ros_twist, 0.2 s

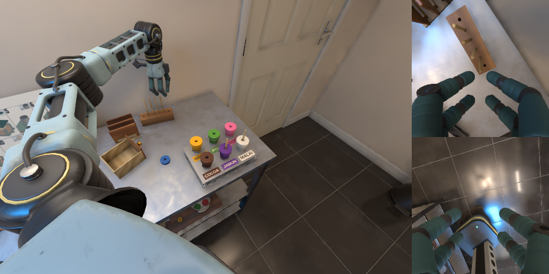R 478 -449 976, 0 -1 -100, -64 -77 1, 48, tips 19 -32 131, 19 32 132, -19 32 131, -19 -32 131. L 498 556 1004, 0 0 -100, 90 43 0, 14, tips 19 15 131, 19 -15 131, -19 -15 131, -19 15 131. Base. Head 36 50. Camera 116 45 1421, 52 38 -77, 59 -81 0

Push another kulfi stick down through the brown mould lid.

right_twist: {linear: {x: 0.000, y: 0.000, z: 0.000}, angular: {x: 0.00, y: 0.00, z: 0.00}}
right_gripper: {position: 0.048}
right_thumb: {thumb_x: 0.000, thumb_y: 0.000, thumb_z: 0.000}
right_index: {index_x: 0.000, index_y: 0.000, index_z: 0.000}
right_middle: {middle_x: 0.000, middle_y: 0.000, middle_z: 0.000}
right_ring: {ring_x: 0.000, ring_y: 0.000, ring_z: 0.000}
left_twist: {linear: {x: 0.000, y: -0.003, z: -0.074}, angular: {x: 0.00, y: 0.00, z: 0.02}}
left_gripper: {position: 0.014}
left_thumb: {thumb_x: 0.000, thumb_y: 0.000, thumb_z: 0.000}
left_index: {index_x: 0.000, index_y: 0.000, index_z: 0.000}
left_middle: {middle_x: 0.000, middle_y: 0.000, middle_z: 0.000}
left_ring: {ring_x: 0.000, ring_y: 0.000, ring_z: 0.000}
cmd_vel: {linear: {x: 0.000, y: 0.000}, angular: {z: 0.00}}
head: {pan: 0.00, tilt: 0.00}
